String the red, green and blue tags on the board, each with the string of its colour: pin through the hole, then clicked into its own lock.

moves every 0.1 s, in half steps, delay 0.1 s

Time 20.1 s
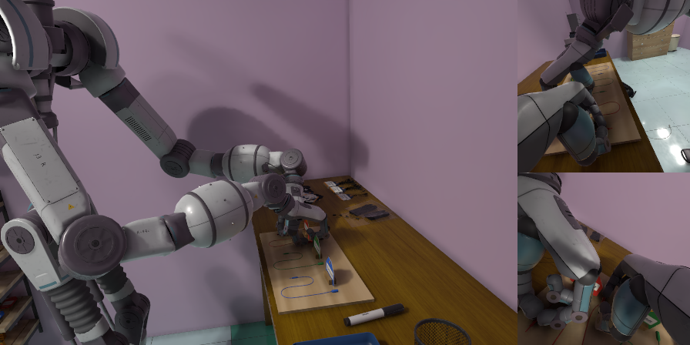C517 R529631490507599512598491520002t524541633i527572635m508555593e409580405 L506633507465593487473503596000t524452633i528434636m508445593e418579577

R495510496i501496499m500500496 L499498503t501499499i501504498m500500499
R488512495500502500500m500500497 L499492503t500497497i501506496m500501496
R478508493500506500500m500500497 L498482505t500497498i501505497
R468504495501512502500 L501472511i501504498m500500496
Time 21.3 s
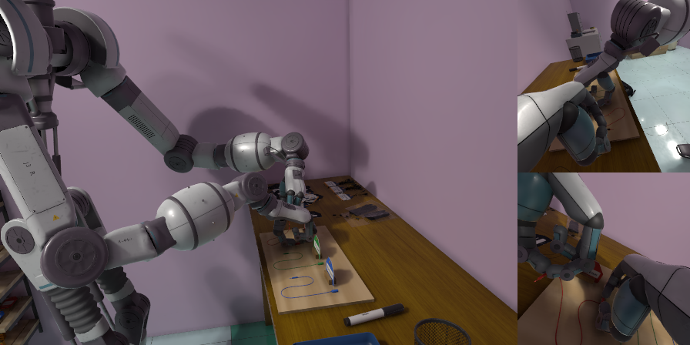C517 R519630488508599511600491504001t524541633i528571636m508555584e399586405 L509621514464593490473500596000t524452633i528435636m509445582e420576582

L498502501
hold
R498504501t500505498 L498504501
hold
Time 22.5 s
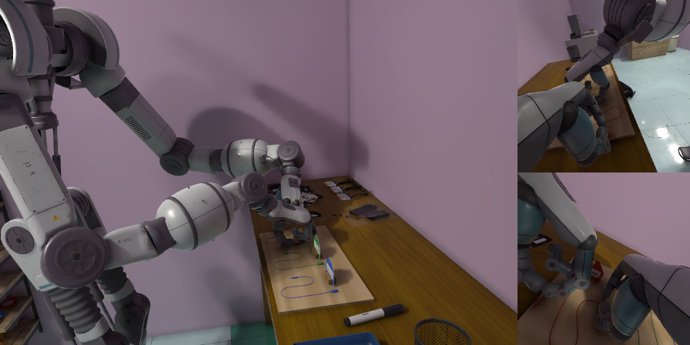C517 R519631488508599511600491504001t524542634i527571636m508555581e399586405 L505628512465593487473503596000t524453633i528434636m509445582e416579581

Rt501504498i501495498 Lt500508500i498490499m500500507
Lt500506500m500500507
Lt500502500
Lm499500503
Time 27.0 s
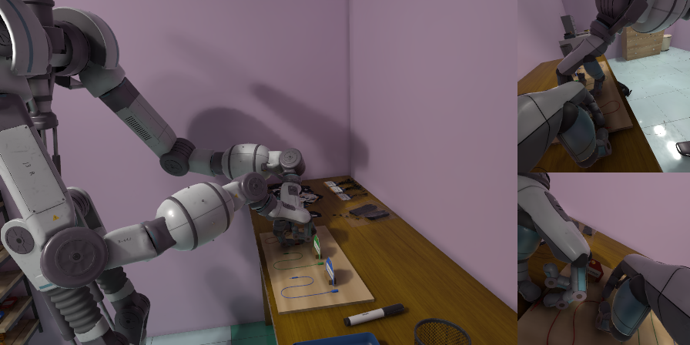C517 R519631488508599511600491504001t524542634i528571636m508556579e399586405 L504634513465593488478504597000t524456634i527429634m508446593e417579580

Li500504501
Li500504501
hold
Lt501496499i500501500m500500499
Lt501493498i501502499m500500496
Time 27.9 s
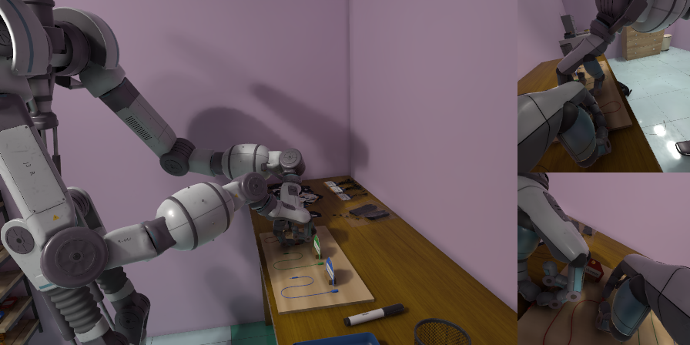C517 R519631488508599511600491504001t524542634i528571636m508556579e399586405 L504634513465593489478504597000t524454633i529436633m508446589e416579580

Lm500500496
Lm500500496
Rt501507497m500500499
Rt501505498i500494497 L501502497t501494497m500500496
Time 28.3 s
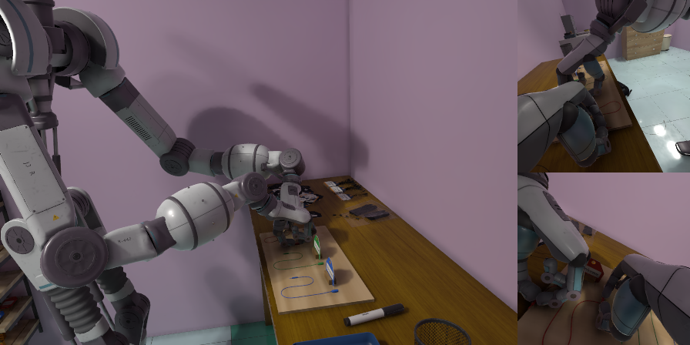C517 R519631488508599511600491504001t524542634i528571636m508556579e399586405 L504634513465593489478504597000t524454633i528436634m508446585e416579580

Rt501504498i500495497m500500501 L499498498
L500490500
Rt501506498i501494497 L501480502t501493497i501504498m500499498
L505470502
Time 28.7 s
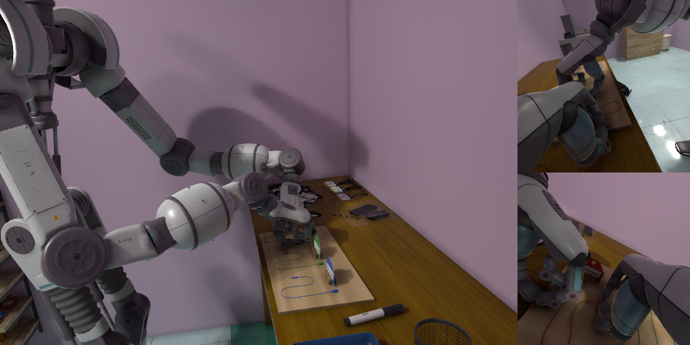C517 R519631488508599511600491504002t524541633i527571636m508556579e399586405 L504634513465593489478503597000t524453633i528436634m509445580e416579581

Rt501505498i501495498 L514462501504496503500t500496499i500503499
L522458502505492502500t500498499i500502499
Rm500499501 L522464502505494502500m500500501
L513478502503496501500t500498499m500500502
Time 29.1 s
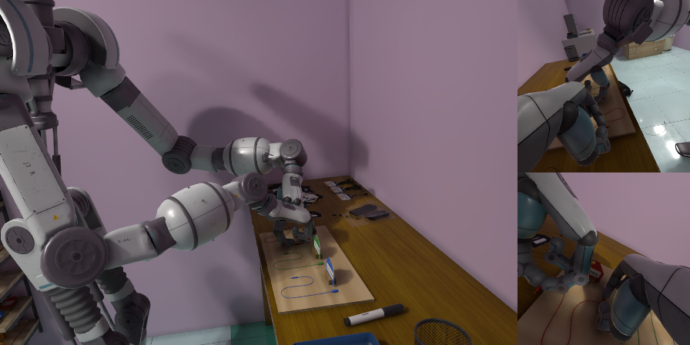C517 R519631488508599511600491504001t524541634i527571636m508556580e399586405 L507626513464593490475501597000t524452633i528435635m509444579e419577582

L504490500
hold
hold
Rt500506498i501494497
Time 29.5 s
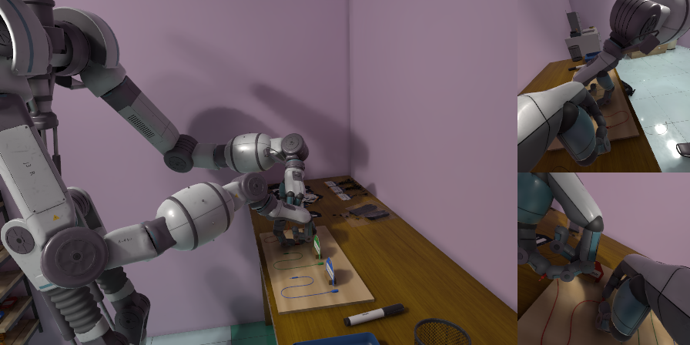C517 R519631488508599511600491504001t524541634i527571636m508555581e399586405 L509623514464593490473500596000t524452633i528435635m509445581e420576582

Rt500507497i501493496m500501499
hold
Rt501508497i502492496m500501498
Rt501507497i501493496
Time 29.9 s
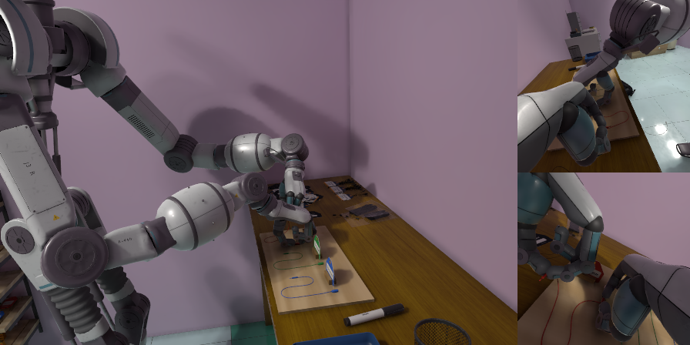C517 R519631488508599511600491504001t524541634i527571636m508556580e399586405 L509623514464593490473500596000t524452633i528435635m509444581e420576582

Rt501508497i501492496
hold
Ri502492496
hold
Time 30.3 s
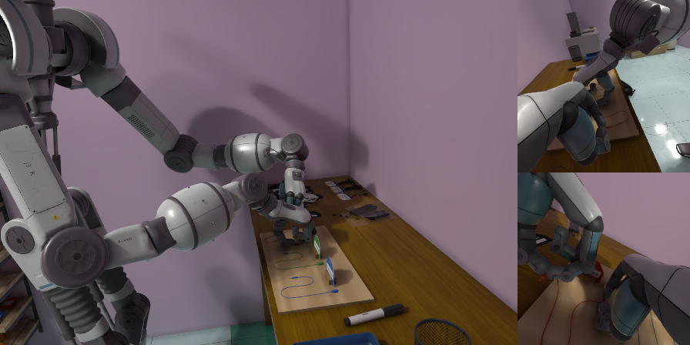C517 R519631488508599511600491504001t524541634i527571636m508556579e399586405 L509623514464593490473500596000t524452633i528435635m509444581e420576582

hold
hold
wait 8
R500504500i501493496m500499501
Rt501504498i500498497m500499506 Lt500498500i501503498m500500501
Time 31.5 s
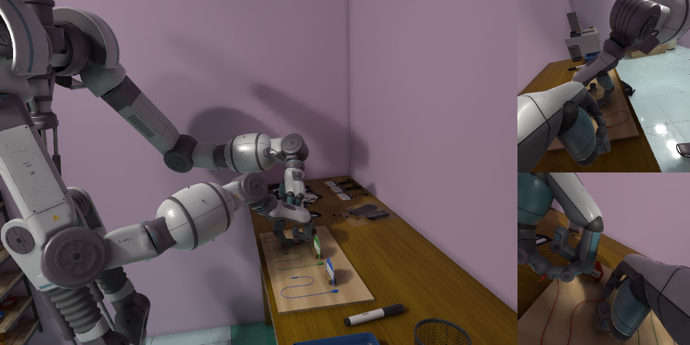C517 R519631488508599511600491504001t524541634i528571636m508556579e399586405 L508623514464593490473500596000t524452633i528435635m509444581e420576582

R500506500t500500499i499503498m500500507
R500504500t500499500i499505499m500498510
R498494501t500498500i499505500m500499509
R496484500m500500503
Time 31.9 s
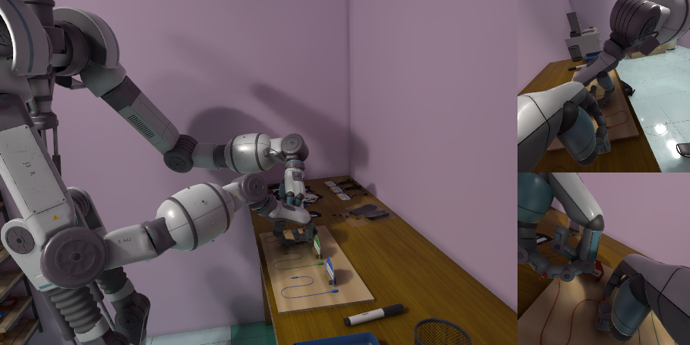C517 R519631488508599511600491504002t524541633i527575635m508554588e399586405 L508623514464593490473500596000t524452633i528435635m508444581e420576582

R490480498503508501500m500500503
R480480497507518501500i500499500m500500502 L500500500
R474482498510528502500i500499500 L503498494
R470484500510532502500 L507494487
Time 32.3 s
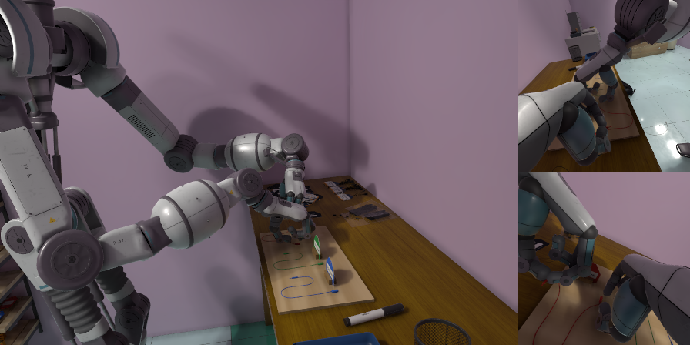C517 R516627488509599514600492495005t524540633i526577635m509554592e396587406 L509623514464593490473500596000t524452633i528435635m508444581e420576582

R470486500513534502500 L512486476
R473488501513536502500e460520540 L516482466
R480490504513536502500e468516542 L521478459
R485492506513536502500e484510534 L522478456
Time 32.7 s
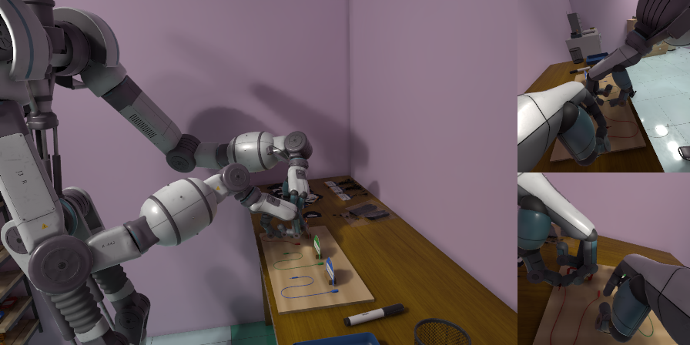C517 R510624488512597521595495470005t524540633i526576635m509554593e387592413 L512619508464593490473500596000t524452633i528435635m508444581e423575579

R489496508513536502500e499504519 L525478453
R494496510510536502500e509500513 L527478454
R497496511511536503500e515498515 L534482462493498499500
R496498514513534502500e516498514 L538488469485498497500
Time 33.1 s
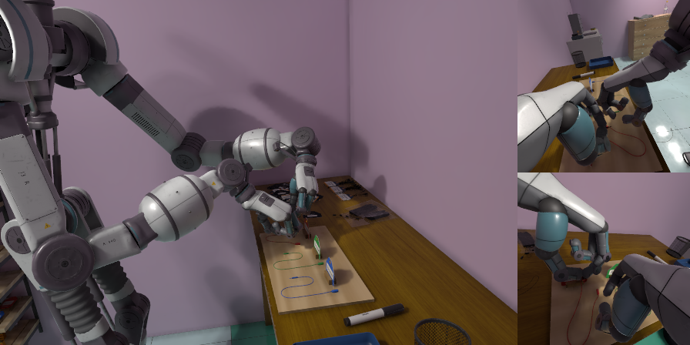C517 R508622490517595527584501446005t524540633i526576635m509554593e385593418 L517614499464593490473500596000t524452633i528435635m508444581e430573572

R496498514513534502500e518498513 L542498477482498496500i500504498
R498496513513536502500e520498516 L546502484481498494500m500500499
R500496513513536502500e522498520 L546506498484498495500
R500500513513534502500e512502535 L545512512489500497500m500501500
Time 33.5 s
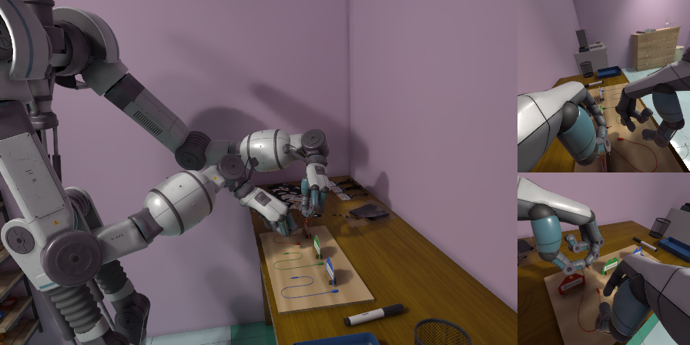C517 R508621493523592532567509426005t524540633i526576635m509554593e388593421 L527614494467592477472514595000t524452633i528436635m509444581e435571566

R503498514513534502500e502504551 L540518524495500498500m500501502
R504498516513534502500 L533520532
R512498518511534503500 L519520531m500500503
R520502521511536503500 L507518521
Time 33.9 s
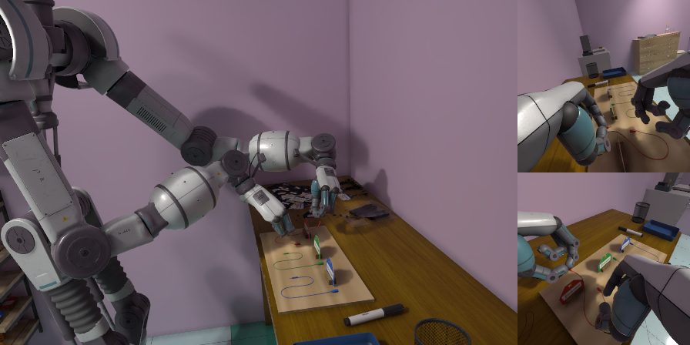C517 R509621496530589534546518413005t524540633i526576635m509554593e389593430 L535618499467591473472518594000t524453633i528436635m509446582e441567564

R529500521513536502500e522494567 L500514516m500500502
R532502522513534502500e535488549 L497514515
R532502522513534502500e545484533 L498514513m500500499
R531500520512534501500e548480526 L498512510m500499497
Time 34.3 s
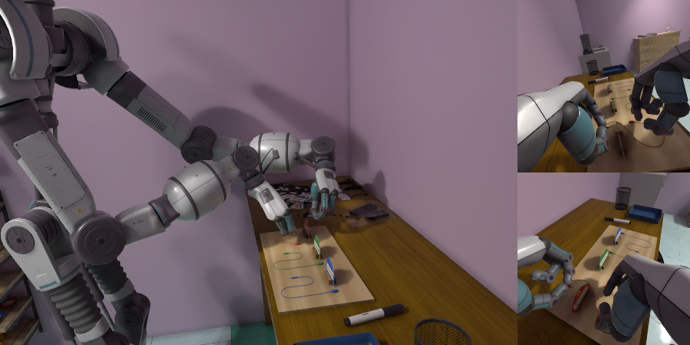C517 R515621501537586534522528407005t524540633i526576635m509554593e393592444 L534621503468591474472517594000t524452633i528436635m509446585e441567565

R525500516510528502500e540482520 L498510508
R517500511507520501500e530488514 L498506505
R507502505504510503500e515494508 L498504501
R503500501501504502500
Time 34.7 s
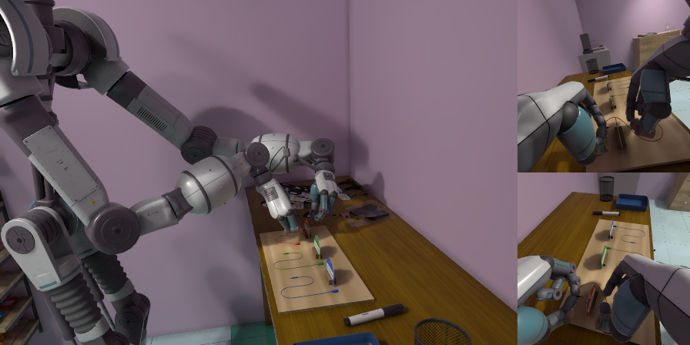C517 R520621503542584533506534406005t524540633i526576635m509554593e401589448 L534623504468591474472518594000t524453633i528436635m509445582e440567565

hold
R500500500
hold
hold
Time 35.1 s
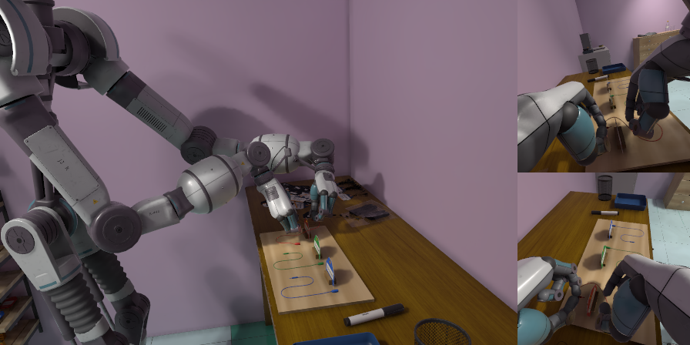C517 R520621504542585533504534406005t524540633i526576635m509554593e402588449 L534623504468591474472517595000t524453633i528436635m509445582e440567565

hold
R502498499
hold
hold
hold
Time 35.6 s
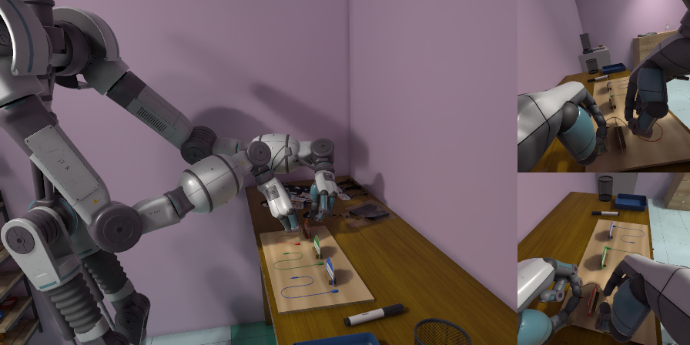C517 R520621503542585533504534406005t524540633i526576635m509554593e402588449 L534623504468591474472517595000t524453633i528436635m509445582e440567565

R504500500e509498491 L497500499
R510498502e518494486 L495500496
R512498501e521492484 L494500494
R510498502e521492484 L494498494
R505500502e512494489
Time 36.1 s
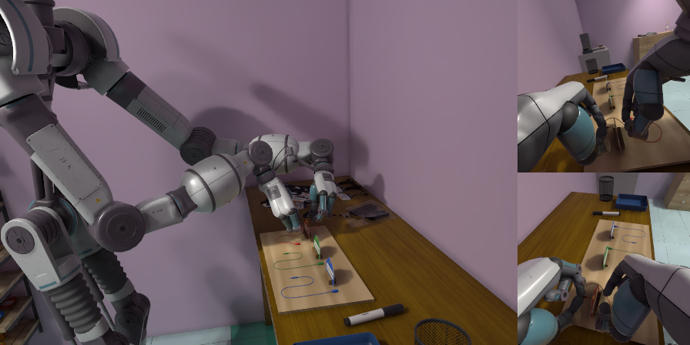C517 R522621504542585533504534406005t524540633i526576635m509554593e405587447 L533623503468591474472517595000t524453633i528436635m509445582e440567565

L497502499
hold
hold
hold
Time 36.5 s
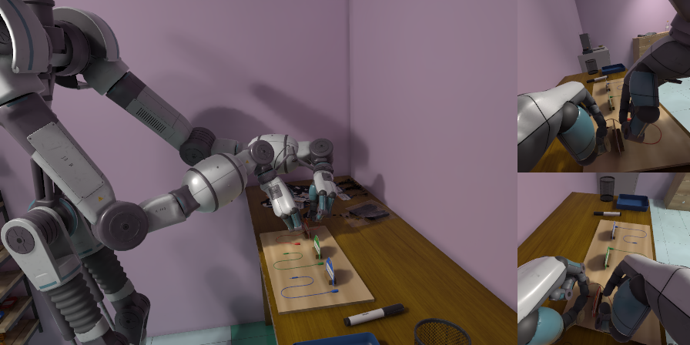C517 R523620504542585532504534406005t524540633i526576635m509554593e407586445 L533622503468591474472517595000t524453633i528436635m509445582e439568565

hold
R504498498e507498492
R506498499e515494485 L497500499
R509500500e518492483 L495500498
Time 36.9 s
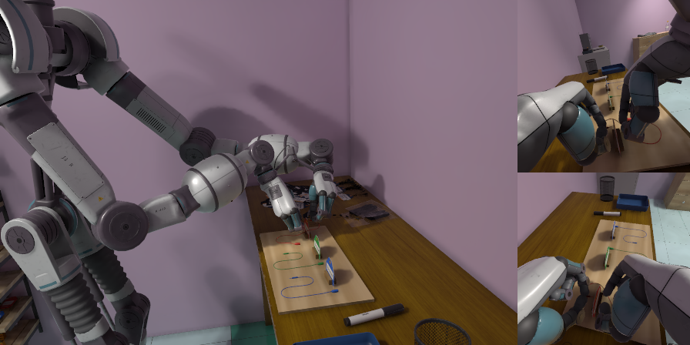C517 R523620504542585533504534406005t524540633i526576635m509554593e407586445 L533623503468591474472517595000t524453633i528436635m509445582e439568565

R510500502e518490486 L493500499
R507500501e513494491 L491502500
R504498500 L490500498
R502500499 L490500498
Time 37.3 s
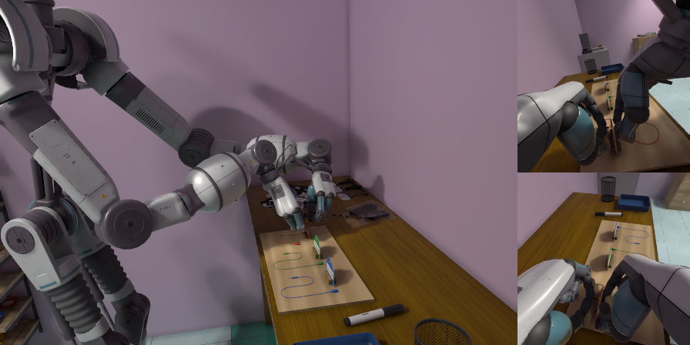C517 R525620504542585532504534406005t524540633i526576635m509554593e411585442 L532623503468591474472517595000t524453633i528436635m509445582e438569566

L491498500
L494498501
L494502501
hold
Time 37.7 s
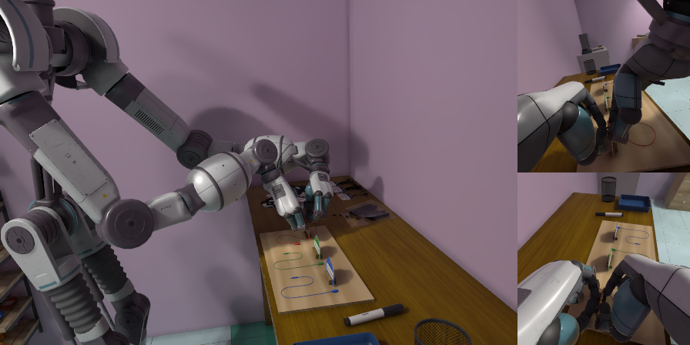C517 R525620504542585533504534406005t524540633i526576635m509554593e412584442 L529622502468591474472517595000t524453633i528436635m509445582e436570567

hold
hold
R501502502 L499500498t500499499i500502498
R501504502 Li500501499m500501501
Lm500501502
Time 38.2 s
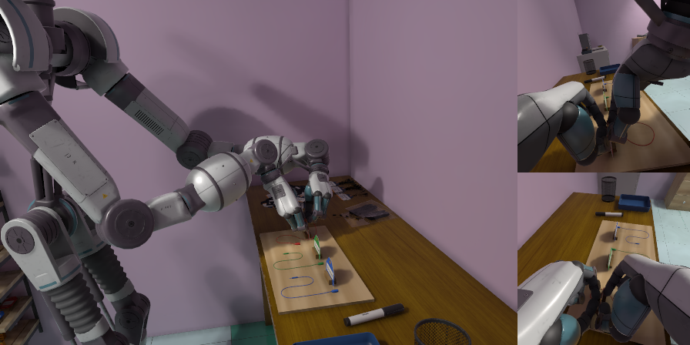C517 R525620504542585533504534406005t524540633i526576635m509554593e412584442 L529623502468591474472517595000t524453633i528436635m509445582e436571567

Lt501500500i500499500m500501504
Lm500500505
Lm500500505
Rt500501501 Lm500500504
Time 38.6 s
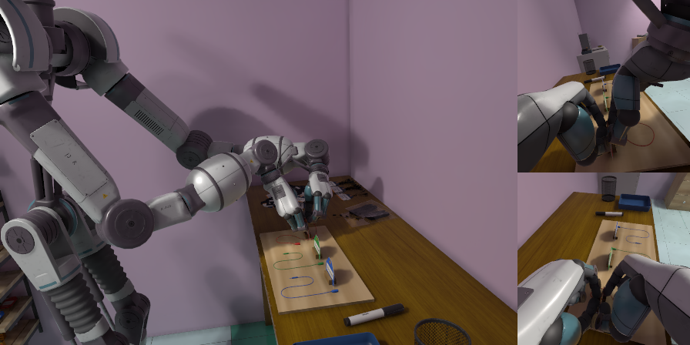C517 R525621504542585533504534406004t524540633i526576635m509554593e412584442 L529623502468591474472517595000t524453633i528435635m509446585e436571567

L498500501t500499500
Lm500500502
Rt501500500
L497500499i500501500
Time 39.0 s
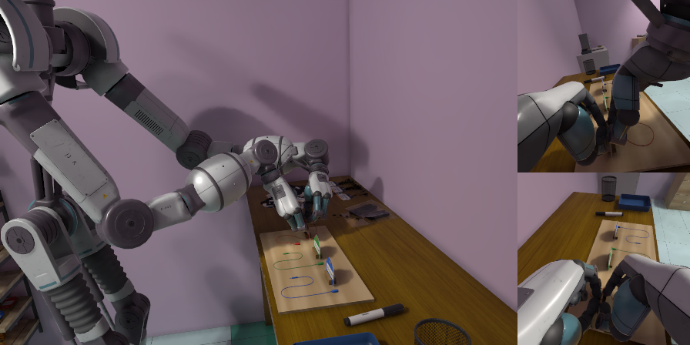C517 R525620504542585533504534406004t524541634i526576635m509554593e411585442 L529623502468591474472517595000t524453633i528434635m509446589e435571567

hold
hold
hold
Rt501501500i500499500
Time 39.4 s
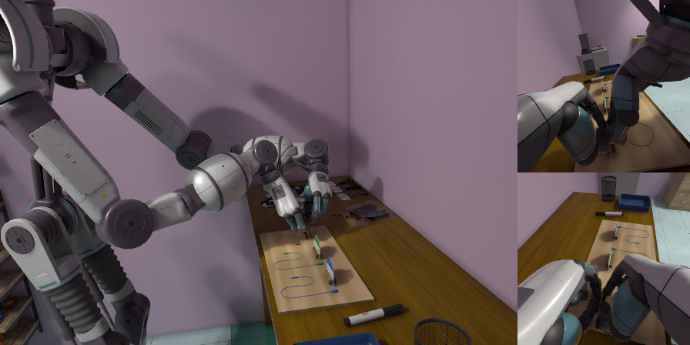C517 R525621504542585533504534406004t524541633i526576635m509554593e411585442 L529623502468591474472517595000t524452633i528434635m509446590e435571567

Rt501504500i501496500
Ri501495500
Rt501504500i501495500
Rt500504500i500495500
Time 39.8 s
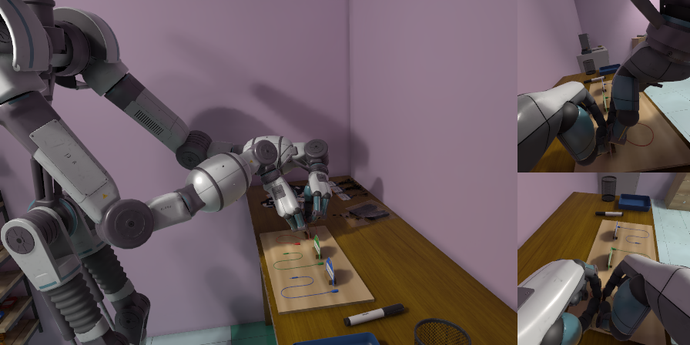C517 R525621504542585533504534406000t524543633i527574636m509554593e411585442 L529623502468591474472517595000t524452633i528434635m509446590e435571567

Ri500495500
R503500501t500503500i500495500
Rt500504500i501495500
Rt500504500
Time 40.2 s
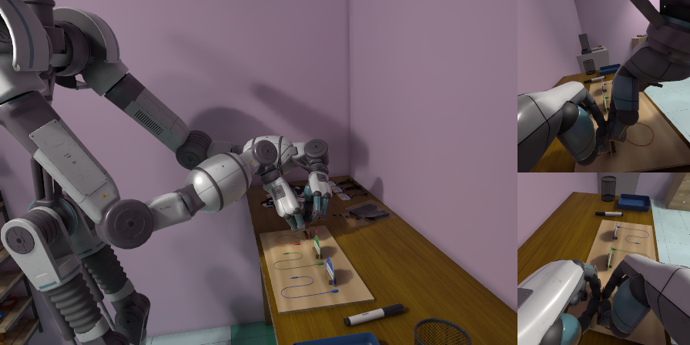C517 R525621504542585532504534406000t524547633i527569636m509554593e411585442 L529622502468591474472517595000t524452633i528434635m509446590e435571567

R501500502t500501500i500499500
R500500500t501502498i501496497m500500499
R498500501m500500497
R496500500t501503498i501495497m500500496
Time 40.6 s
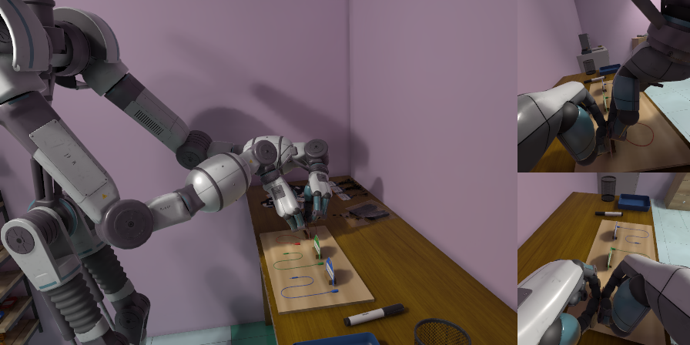C517 R525621504542585532504534406000t524549634i527568636m509554593e411585442 L529622502468591474472517595000t524452633i528434635m509446590e435571567

R496500500t500501499i500497499m500500496
R496500500t500502499i500497499m500500496
Rt500503499i500496499m500500496
Ri501496498m500500496
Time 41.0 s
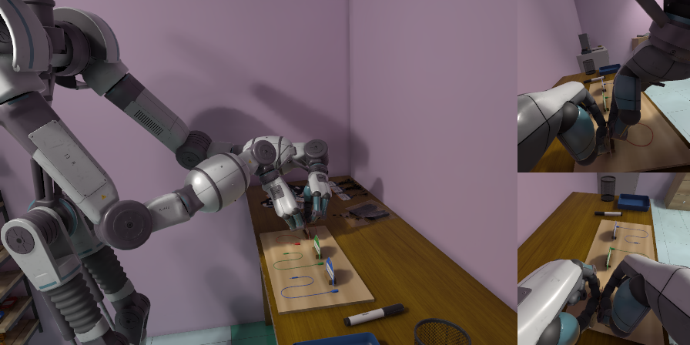C517 R524621504542585533504534406000t524550632i528565635m509554588e411585442 L528623502468591474472517595000t524452633i528434635m509446590e435571567

Rt501505498m500500496
Ri501495497
Rt501506497m500501498
Rt501503498i500498498m500500501 L503500501t501498499i501503499m500500498
